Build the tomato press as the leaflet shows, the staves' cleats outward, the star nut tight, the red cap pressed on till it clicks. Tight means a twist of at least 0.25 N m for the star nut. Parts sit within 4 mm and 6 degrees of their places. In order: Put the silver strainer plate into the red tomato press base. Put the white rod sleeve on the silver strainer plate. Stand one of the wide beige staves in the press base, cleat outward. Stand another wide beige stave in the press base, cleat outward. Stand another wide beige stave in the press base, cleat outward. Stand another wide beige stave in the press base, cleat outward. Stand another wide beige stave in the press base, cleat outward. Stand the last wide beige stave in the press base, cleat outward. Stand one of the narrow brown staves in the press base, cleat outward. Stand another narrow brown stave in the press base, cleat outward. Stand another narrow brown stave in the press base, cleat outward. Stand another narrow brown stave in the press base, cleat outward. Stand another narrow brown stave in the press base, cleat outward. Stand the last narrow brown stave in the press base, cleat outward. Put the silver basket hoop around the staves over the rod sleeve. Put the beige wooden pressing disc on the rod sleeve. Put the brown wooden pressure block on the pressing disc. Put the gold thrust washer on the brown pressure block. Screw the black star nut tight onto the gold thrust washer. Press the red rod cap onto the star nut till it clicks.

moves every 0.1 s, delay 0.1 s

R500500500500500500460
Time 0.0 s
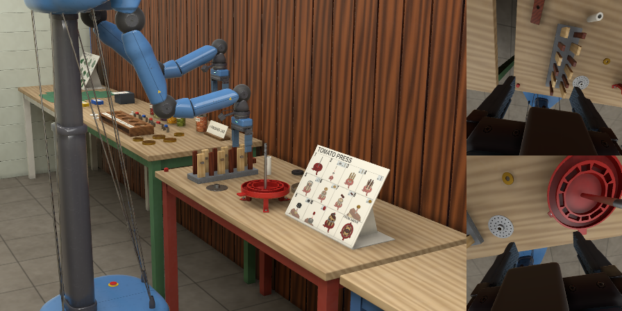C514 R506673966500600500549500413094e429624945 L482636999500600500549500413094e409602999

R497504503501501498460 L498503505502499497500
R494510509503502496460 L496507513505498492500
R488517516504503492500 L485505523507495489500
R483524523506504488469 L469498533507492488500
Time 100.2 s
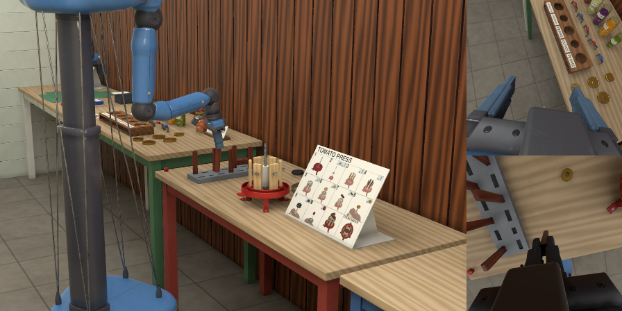C514 R484680999516598508539501408011e405629957 L318619999496574567600500506094e324626999

R521493440498508503500
R521493440498507502500
R521493440498507502500
R522493440498507502500
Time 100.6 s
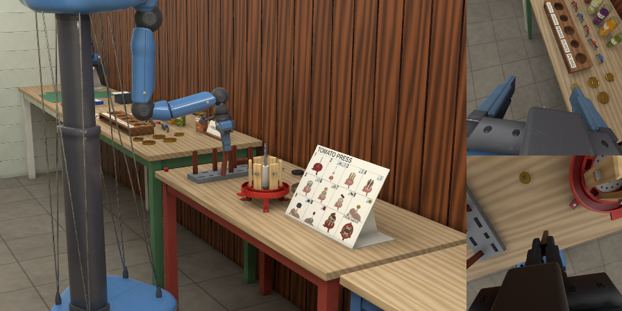C514 R493676974513599504528501404011e408629961 L318619999496574567600500506094e324626999

R523493440499507501500
R523494440499507500500
R524495441499507500500
R526495444499508499500
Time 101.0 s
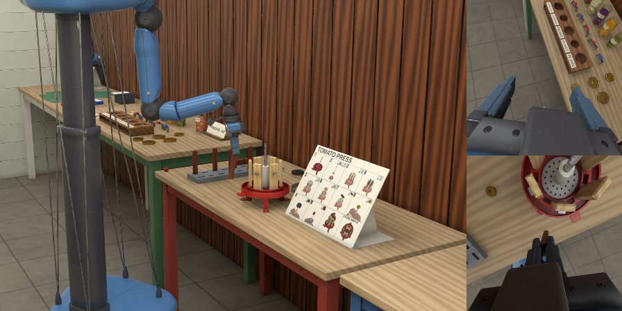C514 R502673947511599503518501402011e420629960 L318619999496574567600500506094e324626999

R528495447499507498500
R532497453499507497500
R537500460500507495500
R541503474500507492500
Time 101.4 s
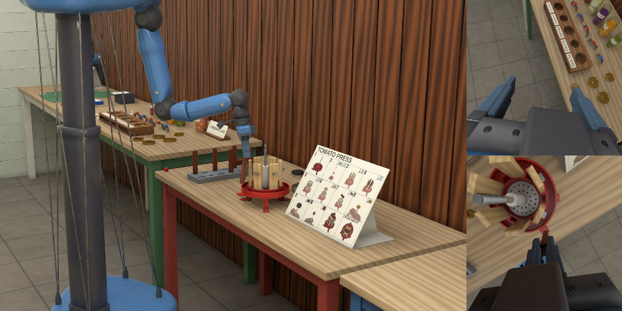C514 R515671925515599501507500400011e435626953 L318619999496574567600500506094e324626999

R542505488500506491500
R533506502499504493500
R521506513499503495500
R510506518
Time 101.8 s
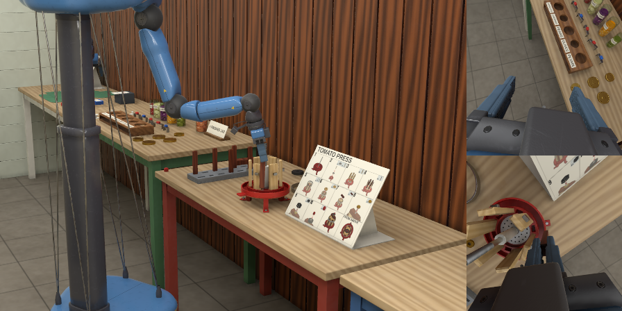C514 R530674921525597500499500400011e441624951 L318619999496574567600500506094e324626999

R502505517
R500504515
R500504512
R501503507
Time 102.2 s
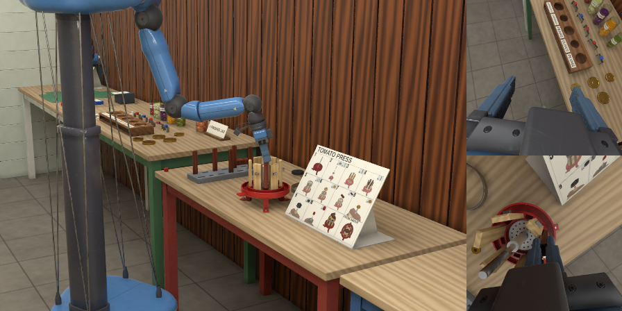C514 R531676929526596499498499400011e440625954 L318619999496574567600500506094e324626999

hold
R500500500
hold
hold
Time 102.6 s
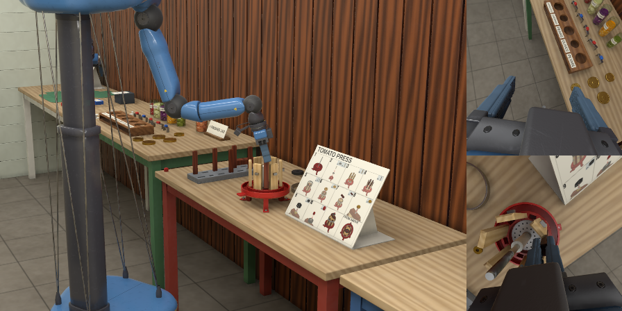C514 R531676930526596499498500400011e440625954 L318619999496574567600500506094e324626999

R499503500
R499505499
R499506499
R500506500
R500506500
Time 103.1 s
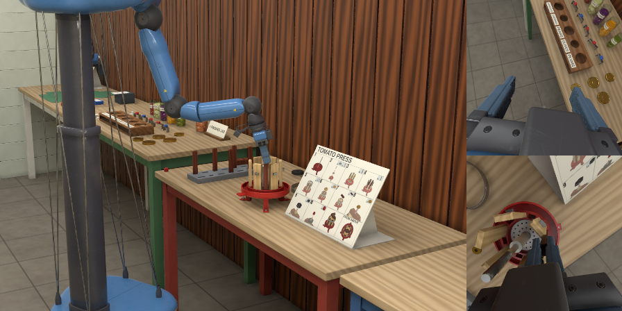C514 R531678930526597499498500400011e439625954 L318619999496574567600500506094e324626999

R500505500
R500506500
R500506500
R500505499
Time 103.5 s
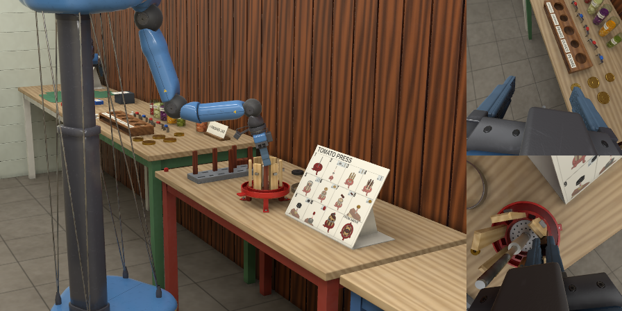C514 R531680930526597499498500400011e439625954 L318619999496574567600500506094e324626999

R500505500
R499507500500500500500
R500507500
hold
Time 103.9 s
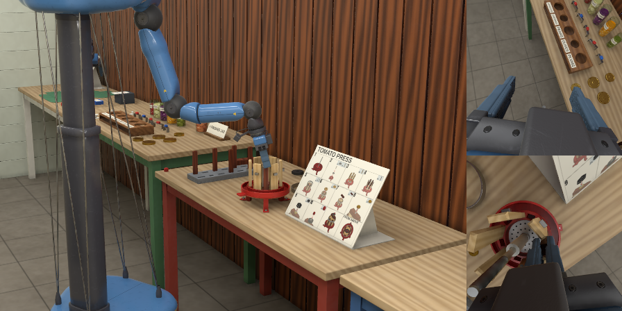C514 R531682930526596499498500400011e439625954 L318619999496574567600500506094e324626999

hold
R500502500500500500510
R500502500500500500509
hold
hold
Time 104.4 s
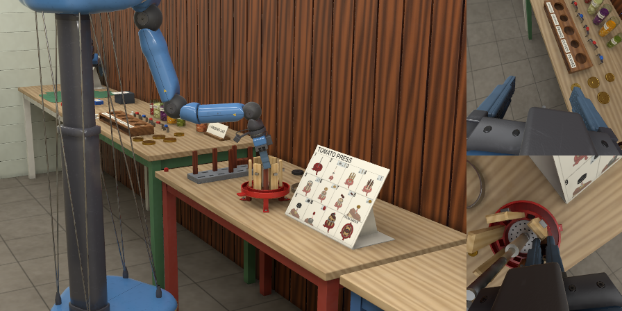C514 R531683930526596499499500400015e439625954 L318619999496574567600500506094e324626999

hold
hold
R500498499
R500490499
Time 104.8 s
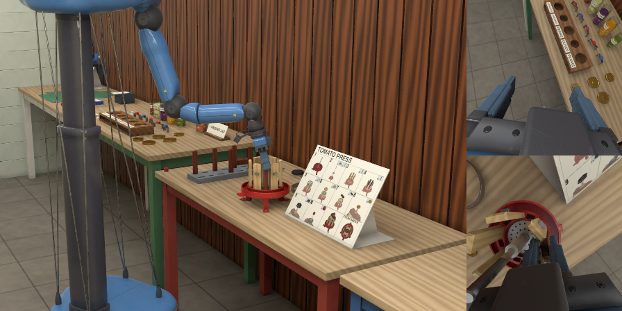C514 R531683930526596499499500400020e439625954 L318619999496574567600500506094e324626999

R499481500500500500508
R491478503500499501500
R483480507500497501500
R474487517500495502500
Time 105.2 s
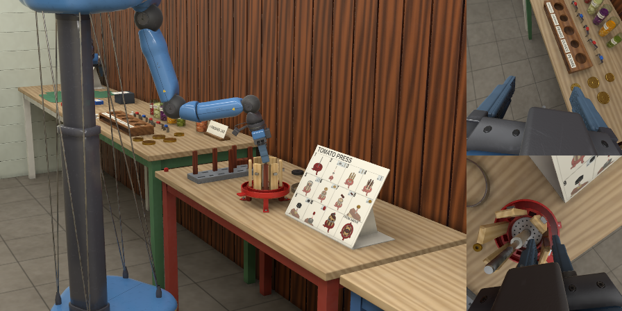C514 R527674931526597500501500400028e436626955 L318619999496574567600500506094e324626999

R469493529500493504500
R471498542500492504500
R477501551500492504500
R482504556500493504500
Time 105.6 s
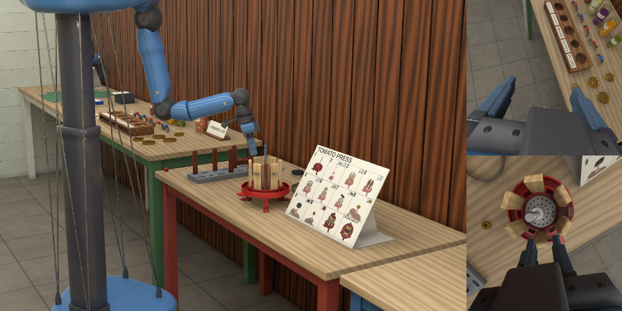C514 R515672948520598502512500401028e426628960 L318619999496574567600500506094e324626999

R485505558500493504500
R486506561500493504500
R487507563500492504500
R487508563500492504500
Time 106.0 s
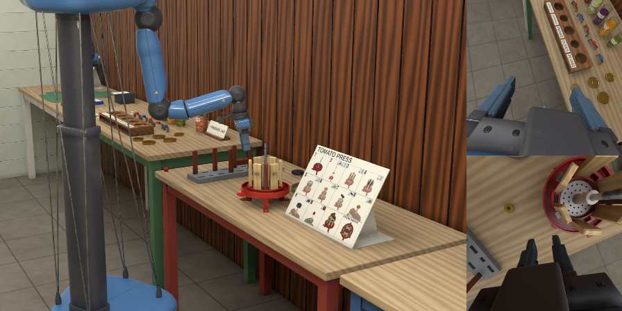C514 R509674975514599503523499403028e423629963 L318619999496574567600500506094e324626999

R487508563500492504500
R486510563500492504500
R486510564499492504500
R486510564499492504500
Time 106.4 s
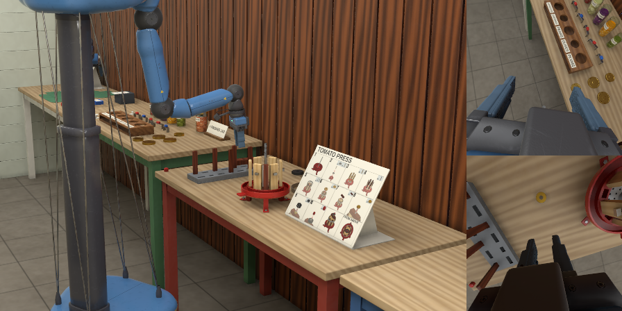C514 R503678999508600502534499406028e426628967 L318619999496574567600500506094e324626999

R486510563500492503500
R486509562500492503500
R486508560499493504500
R488508554499494503500
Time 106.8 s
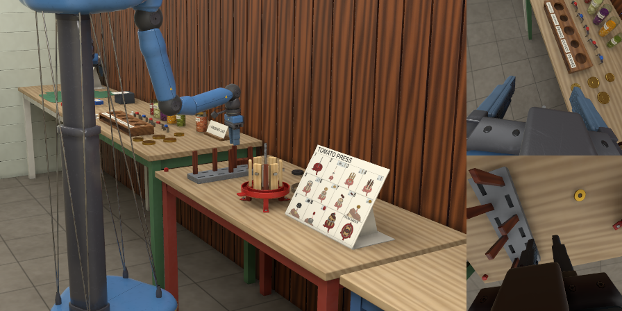C514 R497681999503600501545500411028e434625978 L318619999496574567600500506094e324626999

R490508545499494502500
R493508531500496502500
R496508519501498501500
R498506509501499501500
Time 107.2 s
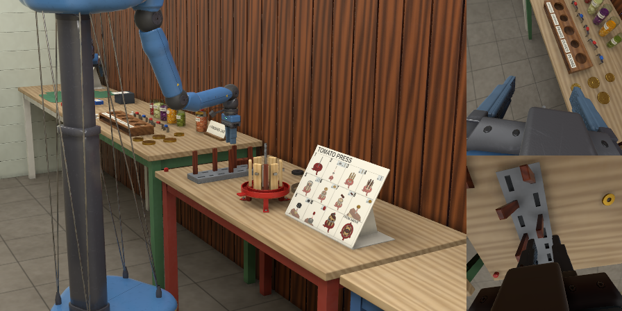C514 R494685999500600500550500414028e438622986 L318619999496574567600500506094e324626999

hold
R500500500500500500500
hold
R500501500
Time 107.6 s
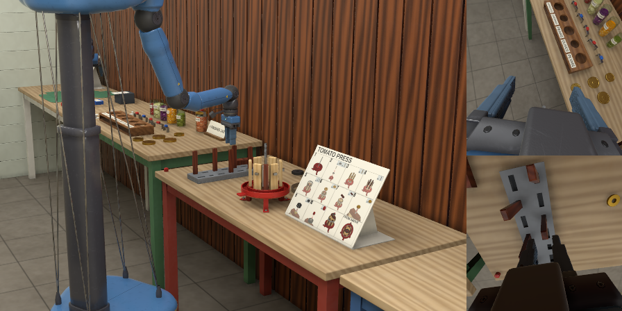C514 R494685999500600500551500414028e439622987 L318619999496574567600500506094e324626999

R501507500
R501514500
R501519500
R500520499
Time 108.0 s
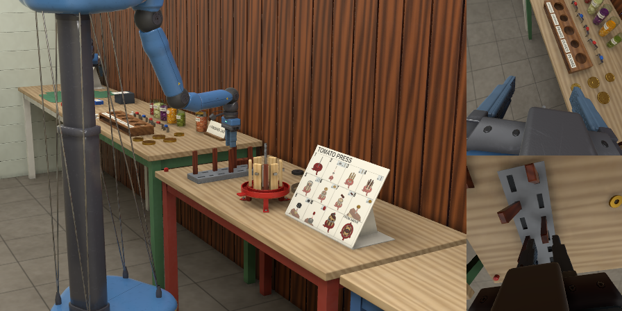C514 R494691999500600500551500414028e439622988 L318619999496574567600500506094e324626999

R500516499
R500510500500500500472
R500505500
hold
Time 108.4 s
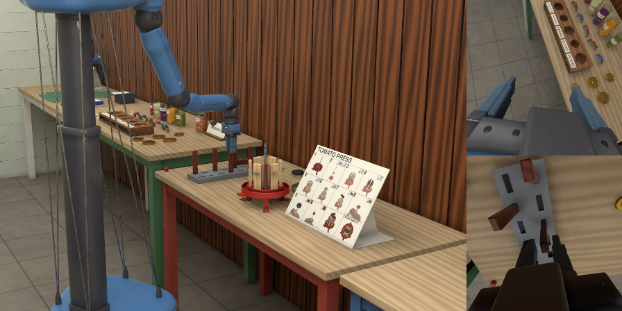C514 R494695999500600500551500414028e440621988 L318619999496574567600500506094e324626999

hold
hold
hold
hold
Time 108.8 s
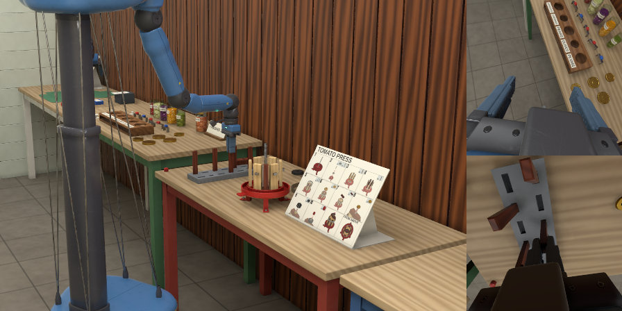C514 R494695999500600500551500414011e440621988 L318619999496574567600500506094e324626999

hold
R500490500
R500480499
R502477497
R505479492500499500500
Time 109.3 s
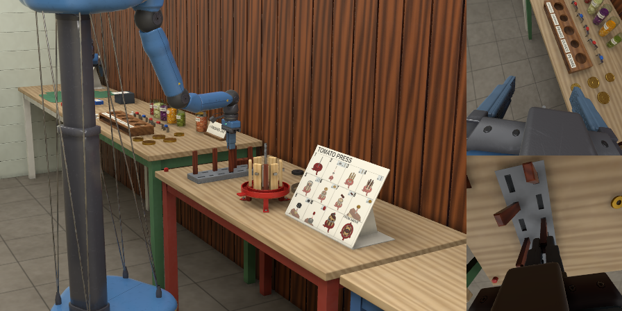C514 R495688999500600500551500414011e439622987 L318619999496574567600500506094e324626999

R515483480501497499500
R525488467501496499500
R532490457501495499500
R536491451501494498500
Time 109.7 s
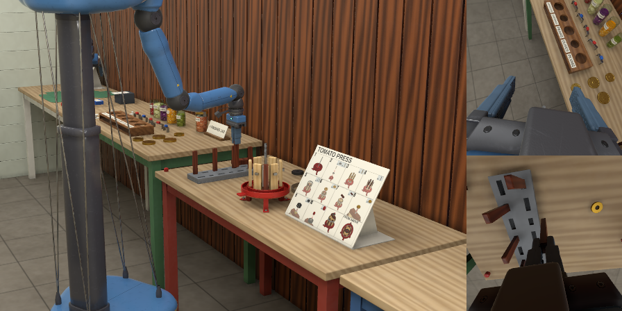C514 R504682999501600502556501417011e440623981 L318619999496574567600500506094e324626999

R537492449501493498500
R536492449500493498500
R536491450500494498500
R537492450501494498500
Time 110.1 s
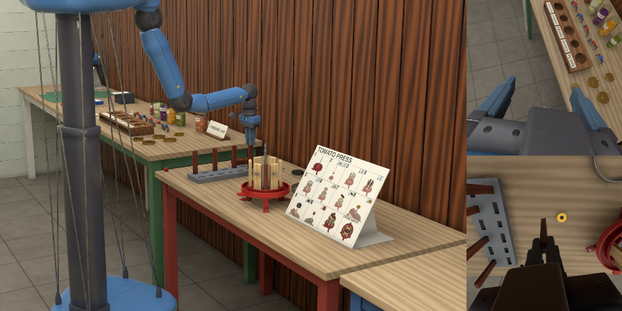C514 R520678999503600504564501423011e445623975 L318619999496574567600500506094e324626999

R537493449501493498500
R536493449501493498500
R536493449501494498500
R536493449500494498500
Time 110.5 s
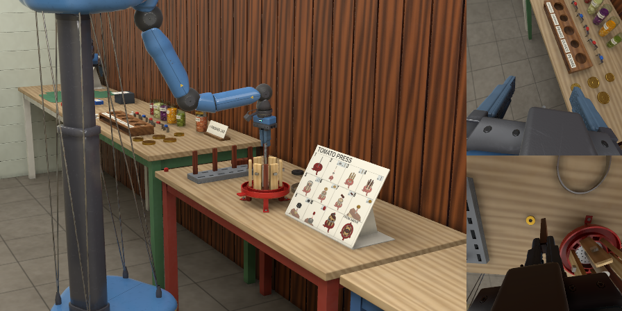C514 R536675985505600507571501430011e454620968 L318619999496574567600500506094e324626999

R536493449500494499500
R534494450500494499500
R531494450500494499500
R528496449500494500500
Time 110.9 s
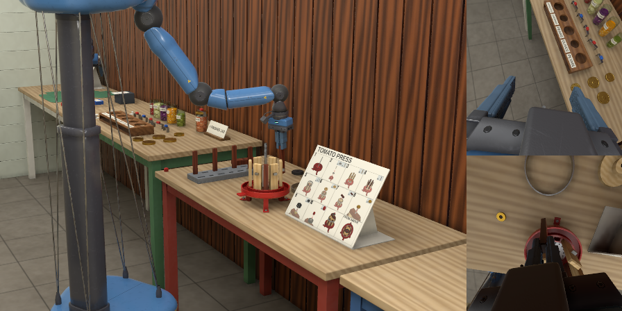C514 R551672963506600508578500437011e467612960 L318619999496574567600500506094e324626999

R521497449499493501500
R513499449497493501500
R500503453495494502500
R488506460494495503500
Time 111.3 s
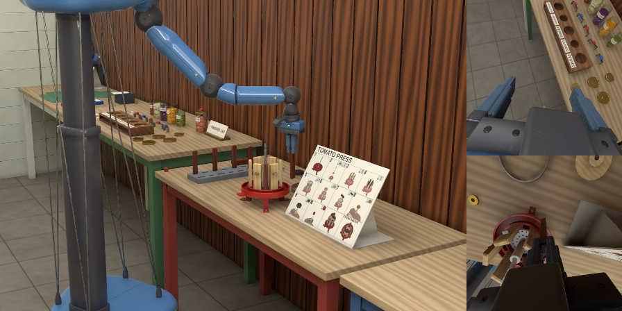C514 R556672940503600505584500445011e476604951 L318619999496574567600500506094e324626999

R480507476495496502500
R478507491497498502500
R481506502
R485505507
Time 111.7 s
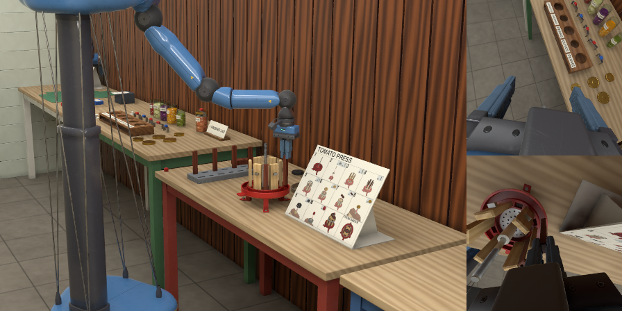C514 R548674934500600500586500448011e470609950 L318619999496574567600500506094e324626999

R488505508
R490504506
R494502504
R498501501
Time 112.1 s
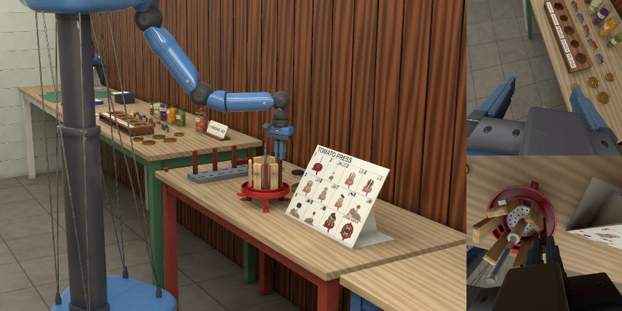C514 R543676937500600500586500448011e465613952 L318619999496574567600500506094e324626999

hold
hold
hold
R500502500
R500505501500499500500
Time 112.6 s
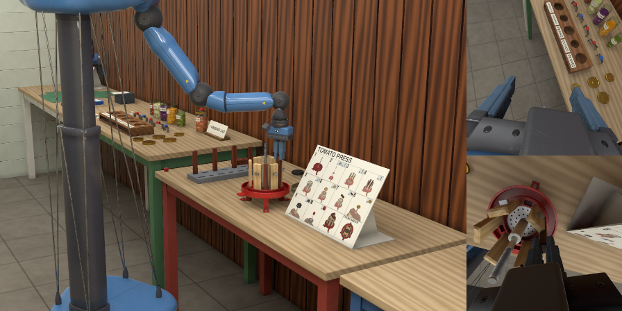C514 R543676937500600500586500448011e465613952 L318619999496574567600500506094e324626999

R499506500
R499506500
R500506500
R500506500
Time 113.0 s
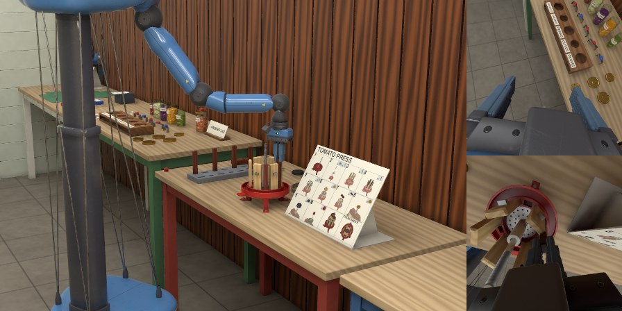C514 R543679937500600500586500449011e465613952 L318619999496574567600500506094e324626999

R500506500
R500506500
R500505500
R500505500
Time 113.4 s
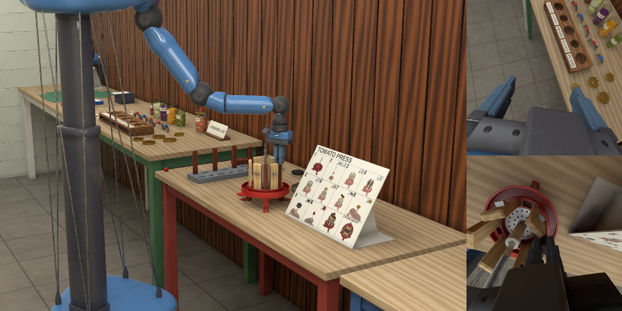C514 R543681937500600500586500449011e465613952 L318619999496574567600500506094e324626999

R500506500
R500505500
R500503500
hold
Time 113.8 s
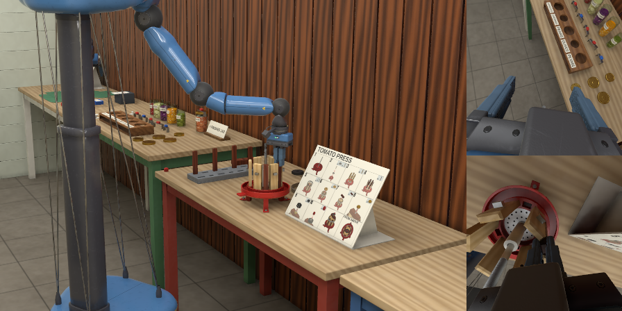C514 R543682937500600500586500449011e466612952 L318619999496574567600500506094e324626999

hold
R500502500500500500510
R500502500500500500509
hold
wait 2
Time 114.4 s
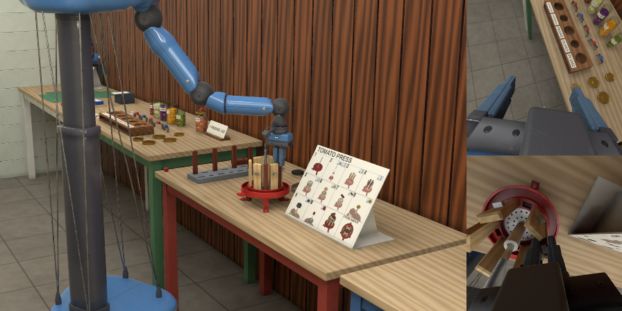C514 R543683937500600500586500449020e466612952 L318619999496574567600500506094e324627999

hold
R500499500
R499490500
R500482501500500500508
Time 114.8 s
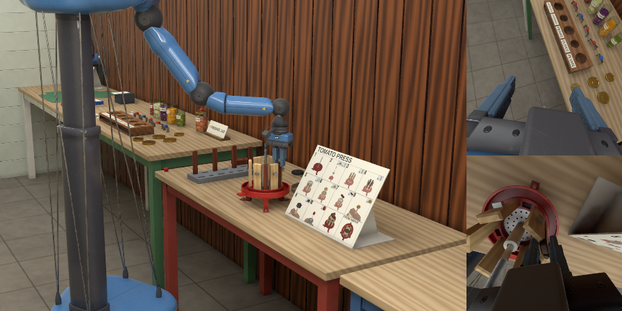C514 R543681937500600500586500449020e465613952 L318619999496574567600500506094e324626999

R502480510500501500500
R504482521501503499500
R504488535502505499500
R501494547502506499500
